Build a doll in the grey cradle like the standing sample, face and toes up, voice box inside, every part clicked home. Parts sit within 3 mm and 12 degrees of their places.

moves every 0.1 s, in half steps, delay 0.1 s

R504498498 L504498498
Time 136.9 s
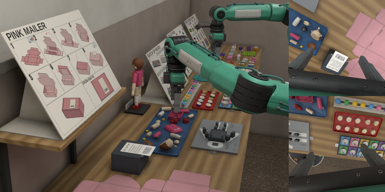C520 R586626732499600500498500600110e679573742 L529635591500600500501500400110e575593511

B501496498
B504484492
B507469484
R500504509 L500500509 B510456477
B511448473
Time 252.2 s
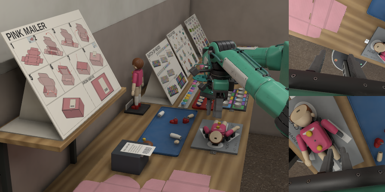C520 R569672662495600503418494557018e590627753 L563633569501600500511500599053e600601486

R406524586504488509500e535498542
R405524584506490508500e529502533
R405522584507490510500e526502528
R406522583505488511500e523502523
R409522584505488511500e515500516
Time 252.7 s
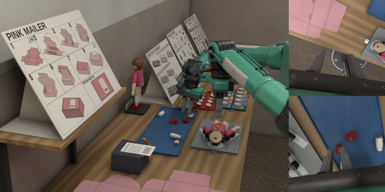C520 R543678685487599506413485548018e598627762 L563633569501600500511500599053e600601486

R411522580504490509500
R419520573504492509510
R440514554504494507500
R463508534503496505500
R481502515
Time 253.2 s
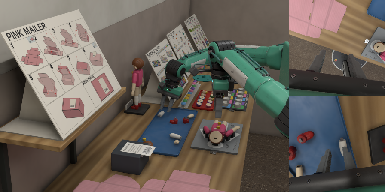C520 R523683703480598508411478540028e600628764 L563633569501600500511500599053e600601486

hold
hold
hold
hold
hold
R498514501500498500500
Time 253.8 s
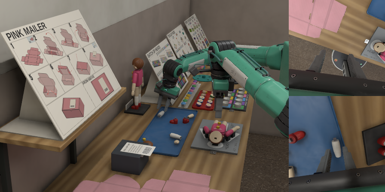C520 R522684704479597508411477540028e600628764 L563633569501600500511500599053e600601486

R497530502
R495536503
R495528503
R498516501
R501506502
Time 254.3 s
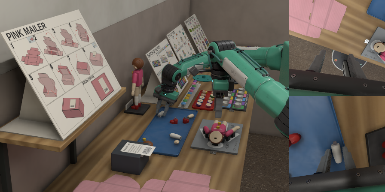C520 R520691705479597508411478539028e600631763 L563633569501600500511500599053e600601486

hold
R501498502498500501472
hold
hold
hold
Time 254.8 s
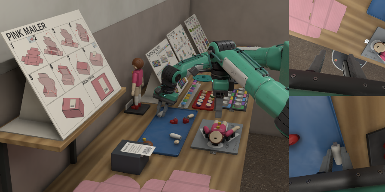C520 R520691705479597508411477539019e600631763 L563633569501600500511500599053e600601486

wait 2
R503480498
R511460495
R543454481500498500500e508478512
R579460467500496500500e518480520
R606474454500494500500e520490520
